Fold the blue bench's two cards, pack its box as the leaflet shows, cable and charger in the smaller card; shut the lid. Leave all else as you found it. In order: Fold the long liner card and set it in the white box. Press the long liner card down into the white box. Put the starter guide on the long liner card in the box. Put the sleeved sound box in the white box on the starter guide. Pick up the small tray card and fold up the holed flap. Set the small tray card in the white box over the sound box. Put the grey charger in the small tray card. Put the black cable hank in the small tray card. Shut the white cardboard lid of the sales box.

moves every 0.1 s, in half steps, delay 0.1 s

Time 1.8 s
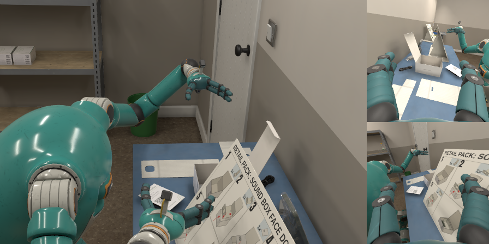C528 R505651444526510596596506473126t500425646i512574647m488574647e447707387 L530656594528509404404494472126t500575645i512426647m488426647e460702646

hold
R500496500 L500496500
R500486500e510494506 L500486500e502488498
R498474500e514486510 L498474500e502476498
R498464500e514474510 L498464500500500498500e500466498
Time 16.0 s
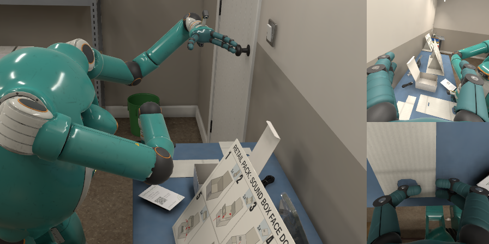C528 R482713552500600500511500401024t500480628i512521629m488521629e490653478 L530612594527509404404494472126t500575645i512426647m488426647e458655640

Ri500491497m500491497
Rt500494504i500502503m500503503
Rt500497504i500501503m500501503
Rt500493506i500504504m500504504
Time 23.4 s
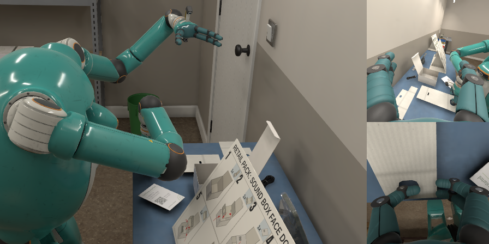C528 R483703553500600500509500400028t500477629i512522630m488522630e499649480 L520612608539509408408494460126t500575645i512426647m488426647e442655645

R501404477e527436489
R503400473500498500500t500511494i500492496m500491496e533412486
R503400473t500513493i500491495m500490495e529406485
R502406468t500514492i500490495m500489495e522410478
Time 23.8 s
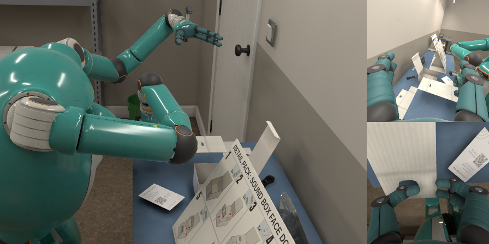C528 R483682547500600501510501400027t500477630i512521630m488522630e506633476 L520613608539509408408494460126t500575645i512426647m488426647e442655645

R502408461497500501500e518412469
R504416447t500515492i500488495m500487495e513424456
R506422437e511424440
R509428429e506432430
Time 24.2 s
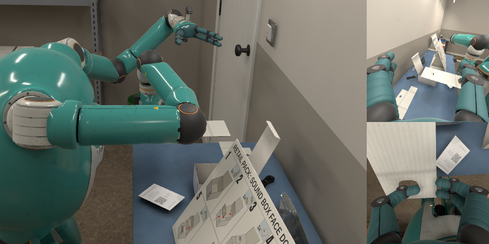C528 R484663537501600500509500400027t500477630i512521630m488522631e509615467 L520612608539509408408494460126t500575645i512426647m488426647e442655645

R509432425e500450423
R509434422e493446421
R507440423e486438419
R505464453e488460449
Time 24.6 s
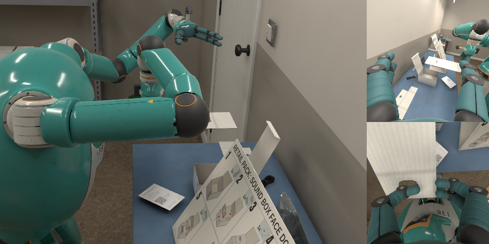C528 R486649520500600501509501400027t500477630i512521630m488521631e507602450 L520612608539509408408494460126t500575645i512426647m488426647e442655645

R501486484
Rt500514493i500490496m500489495
Rt500511494i500492497m500491496
hold
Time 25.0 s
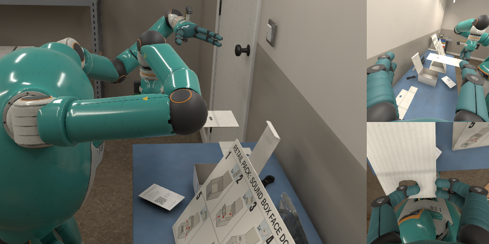C528 R486647518500600500509500400027t500477630i512521631m488521631e507601447 L520613608539509408408494460126t500575645i512426647m488426647e442655645

hold
B499501496
B497505486
B493511471
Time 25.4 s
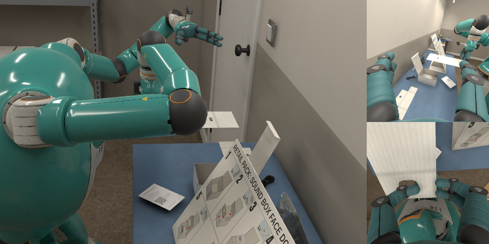C528 R485647517500600500507500400027t500477630i512521631m488521631e505601447 L521612607537509408408494462126t500575645i512426647m488426647e444655645

B490517457
R498500503 B487522445
B485526435
B484528429
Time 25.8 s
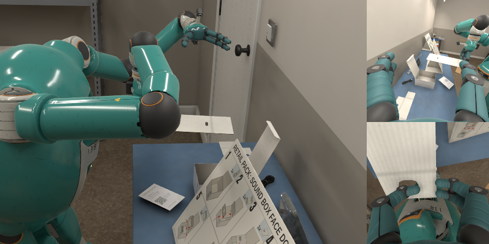C528 R479647515500600500492500400027t500477630i512521631m488521631e487601441 L528612597523509403403494477126t500575645i512426647m488426647e458655647

B484529427
B484528429
B485526434
B487523442
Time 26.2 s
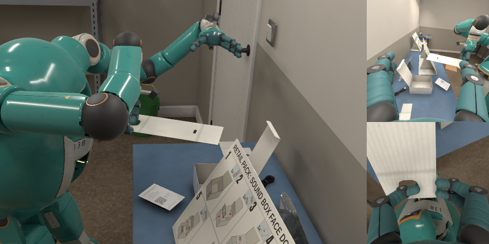C528 R469647513500600500471500404027t500477630i512521631m488521631e462601439 L534612583501509400400494498126t500575645i512426647m488426647e476655646

B489519452
B492513466
B496507481
hold
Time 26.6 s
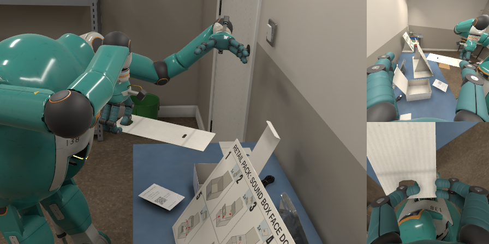C528 R464647512500600500461500408027t500477630i512521631m488521631e449601440 L537612575491509401401494509126t500575645i512426647m488426647e486655644

hold
hold
hold
hold
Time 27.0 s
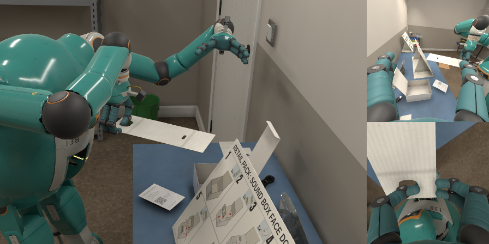C528 R464647512500600500461500408027t500477630i512521631m488521631e449601440 L537612575491509401401494509126t500575645i512426647m488426647e486655644

L501522486510508473500t500495500i500505500m500505500
L503542472519518445500
L505550466524522434500t500495500i500505500m500505500
L503552466524522432500t500496500i500504500m500504500
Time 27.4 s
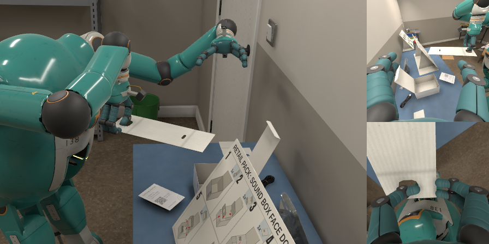C528 R464647512500600500461500408027t500477630i512521631m488521631e449601440 L537620570485524404405524520122t500570646i512431647m488431647e490654640

L501550466524522432500t500496500i500505500m500505500
L501550466524522434500
L501550466526522432500t500501500i500499500m500499500
L501552466524522434500t500494502i500505501m500505501
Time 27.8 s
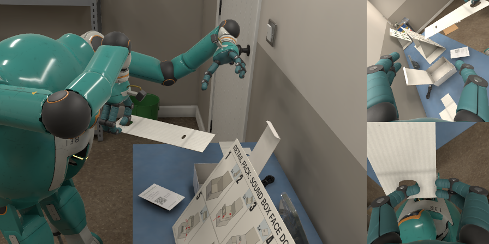C528 R464647512500600500461500408027t500477630i512521631m488521631e449601440 L537632563488548413432560543114t500567646i512436647m488436647e493652637

L501550466523532440500t500499500i500501500m500501500
L503550464525542448500t500494501i500505501m500505501
L505550464526548452500t500502499i500498499m500498499
L505552462526550452500t500501499e524472476
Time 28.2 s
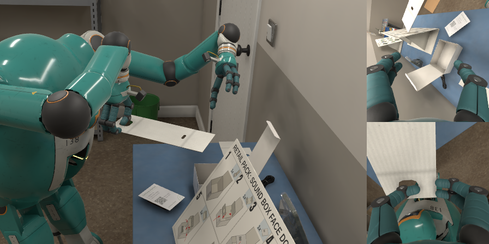C528 R464647512500600500461500408027t500477630i512521631m488521631e449601440 L538643556488567427477569568107t500563647i512438647m488438647e497650631

L503552462524550452500t500502499e521468486
L501550464524548452500
L501552464527548450500
L501550462526550452500
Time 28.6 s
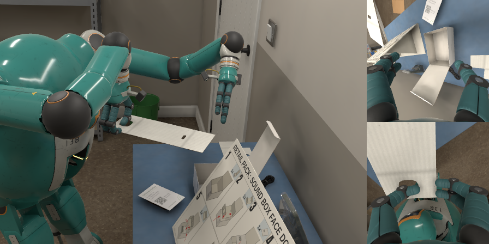C528 R464647512500600500461500408027t500477630i512521631m488521631e449601440 L539655548491584446528554579112t500565646i512436646m488436646e501645627

L503552462525558464500
L503552462526562474500e525474450
L504554460528564478500e525466448
L505552462528564480500e523472440
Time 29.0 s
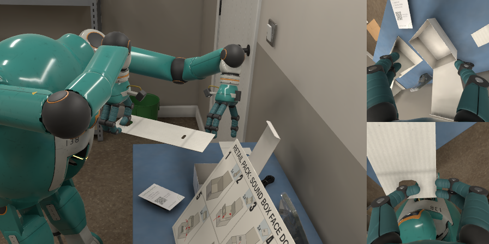C528 R464647512500600500461500408027t500477630i512521631m488521631e449601440 L539666541492594468571528565112t500565646i512436646m488436646e506641617

L503554462528566480500
L503552462528566480500
L501552462528566478500
L501550464526560480500
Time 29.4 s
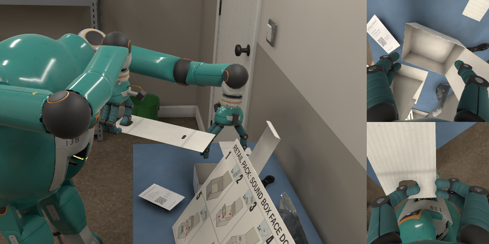C528 R464647512500600500461500408027t500477630i512521631m488521631e449601440 L540678533495600492596507526112t500565646i512436646m488436646e509638602

L500532478515538487500
hold
hold
L500500502500498500500
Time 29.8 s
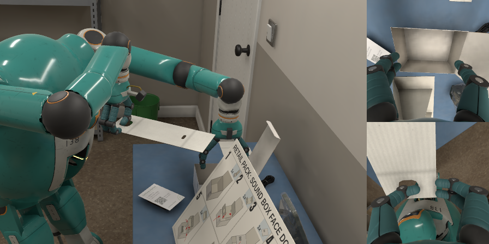C528 R464647512500600500461500408027t500477630i512521631m488521631e449601440 L540682531500600500600500509112t500565646i512436646m488436646e509638597

L500506500
L502530502
L501554506
L499564506
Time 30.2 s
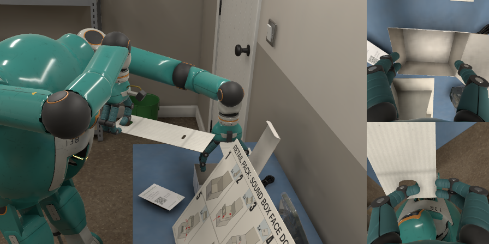C528 R464647512500600500461500408027t500477630i512521631m488521631e449601440 L540688531500600500600500510112t500565646i512436646m488436646e508641598

L500558502t500504500i500497500m500497500
L500542500t500507501i500491500m500491500
L500526500i500491500m500491500
L500516500t500507499
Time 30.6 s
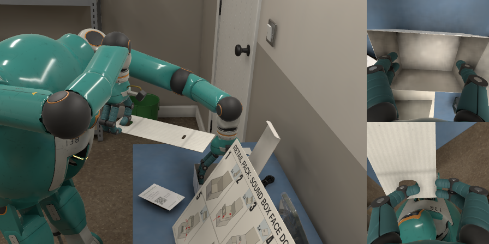C528 R464647512500600500461500408027t500477630i512521631m488521631e449601440 L540697532500600500600500510126t500571646i512428646m488428646e507645598

L500512500t500504499
L500512500
L500512500
L500512500i500499500
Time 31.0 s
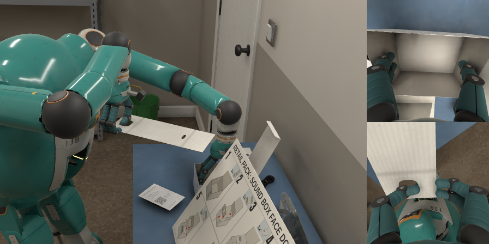C528 R464647512500600500461500408027t500477630i512521631m488521631e449601440 L540700532500600500600500510126t500574646i512427647m488427647e506646598

L500510500t500502499m500499500
hold
L498502502500502500500t500503499
L485500511500508500500
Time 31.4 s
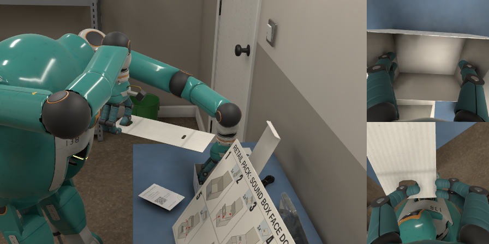C528 R464647512500600500461500408027t500477630i512521631m488521631e449601440 L540701532500600500600500509126t500574646i512427647m488427647e506647598

L472500522500512500500i500498499
L465500527500514500500m500498499
L463500527500516500500t500503499
L464500525500516500500i500497499m500497499
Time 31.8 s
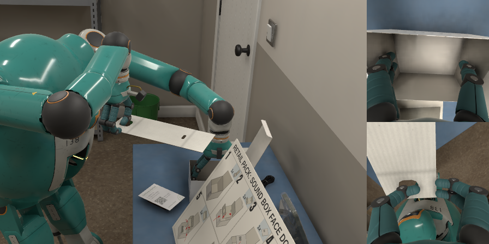C528 R464647512500600500461500408027t500477630i512521631m488521631e449601440 L533701537500600500600500499126t500574646i512427647m488427647e505648606

L466500525500516500500
L465500527500516500500
L465500527500516500500t500504498i500497499m500497499
L463500527500516502500
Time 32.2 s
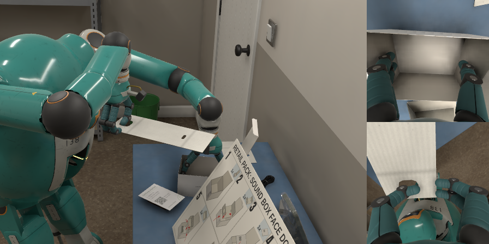C528 R464647512500600500461500408027t500477630i512521631m488521631e449601440 L526701542501600500599499487126t500574646i512427647m488427647e504649614

L464502525502516502500
L464500525502516500500t500505498
L464500525500514500500i500496498m500497498
L465500527500514500500t500505498
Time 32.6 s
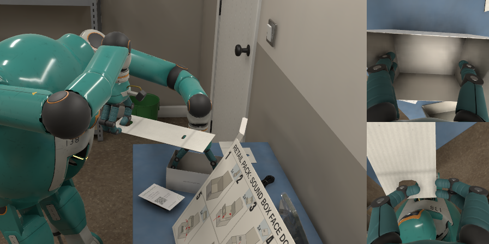C528 R464647512500600500461500408027t500477630i512521631m488521631e449601440 L518701548500600500597500476126t500574646i512427647m488427647e502649621

L465502527500516500500m500496498
L466502525500516500500
L468500525500514502500t500505497i500495498
L479500514500510502500
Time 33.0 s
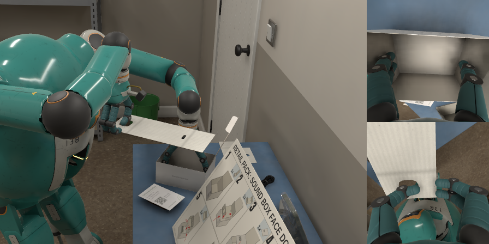C528 R464647512500600500461500408027t500477630i512521631m488521631e449601440 L511701553500600500594500465126t500574646i512427647m488427647e500648627

L491500505m500495498
hold
Lt500499499i500501499m500502499
Lt500495500i500504500m500504500
Lt500494500i500504500m500505500
Lt500497501i500501500m500501500
Lt500490503i500507502m500508502
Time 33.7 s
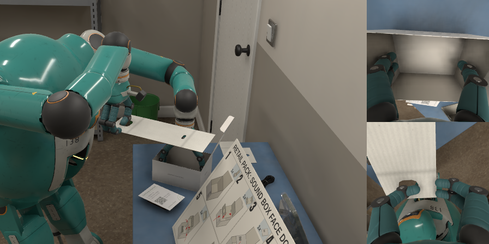C528 R464647512500600500461500408027t500477630i512521631m488521631e449601440 L510701554500600500593500463121t500569645i512431647m488431647e499648628

Lt500499500i500502500m500502500
Lt500494502i500506502m500506502
Lt500504499i500499499m500498499
L500494500t500496501i500504501m500504501
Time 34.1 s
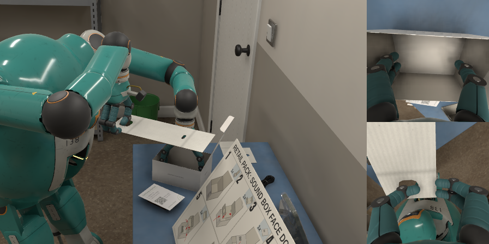C528 R464647512500600500461500408027t500477630i512521631m488521631e449601440 L510701554499600500593500463112t500565647i512435648m488435648e499648628

L500466500t500503499i500498499m500498499
L500434500i500498499m500498499
L500416500e518450498
L500420502t500502499e520436498
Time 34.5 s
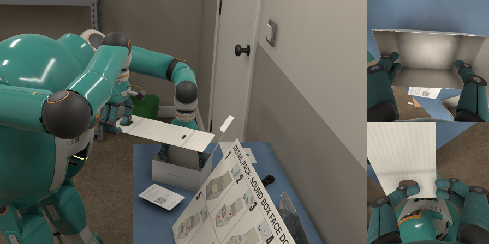C528 R464647512500600500461500408027t500477630i512521631m488521631e449601440 L510689554500600500593500463116t500567646i512433647m488434647e502642628

L500452500e512454499
L500484500
hold
hold
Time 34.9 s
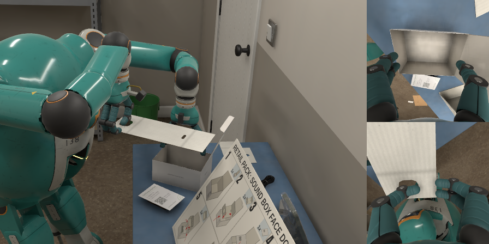C528 R464647512500600500461500408027t500477630i512521631m488521631e449601440 L510683554500600500593500463118t500568646i512433647m488433647e503636628

L482500541
L467498579
L470498592500500498500
L485498581
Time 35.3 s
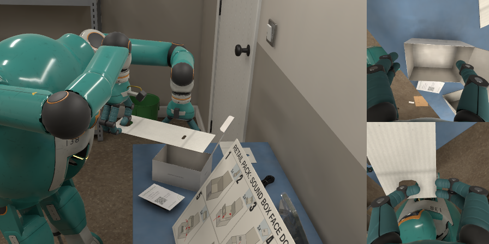C528 R464647512500600500461500408027t500477630i512521631m488521631e449601440 L505683567500600500593499463118t500568646i512433647m488433647e497632641

L514498564
L546498546
L576498529
L595498521
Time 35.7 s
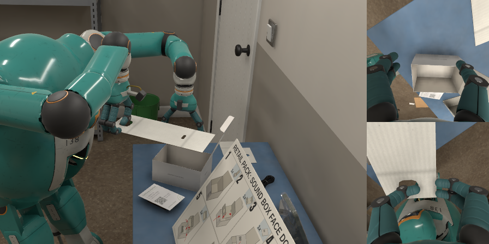C528 R464647512500600500461500408027t500477630i512521631m488521631e449601440 L513682578500600500593500463118t500568646i512433647m488433647e492627650

L601498515
L595498515
L561498510
hold
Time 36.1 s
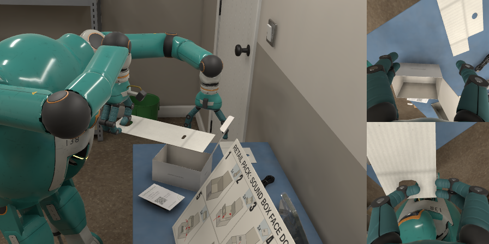C528 R464647512500600500461500408027t500477630i512521631m488521631e449601440 L532682581499600500593501463118t500568646i512433647m488433647e495628646

hold
hold
L500500500 B500500501
B497500508
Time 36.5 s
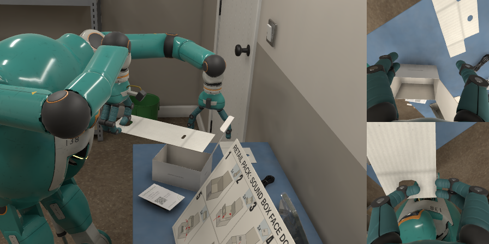C528 R464647512500600500461500408027t500477630i512521631m488521631e449601440 L532682581500600500593500463118t500568646i512433647m488433647e495628646

B490501521
B483502537
B477502551
B472502561
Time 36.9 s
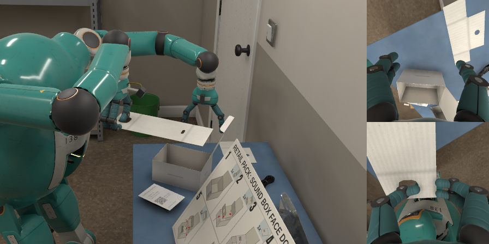C528 R462647522500600500470500405027t500477630i512521631m488521631e454601448 L522682597500600500596500473118t500568646i512433647m488433647e479628658

B468503568
B466503572
B467502572
B469502569
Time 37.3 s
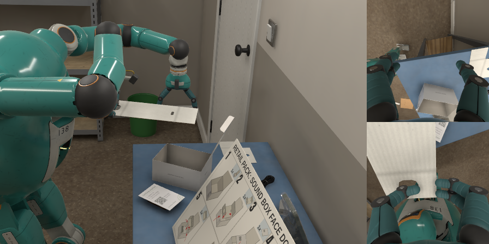C528 R452647542500600500491500400027t500477630i512521631m488521631e460601468 L496682628500600500600500494118t500568646i512433647m488433647e440628678

B472502562
B477502551
B482502539
B489501524
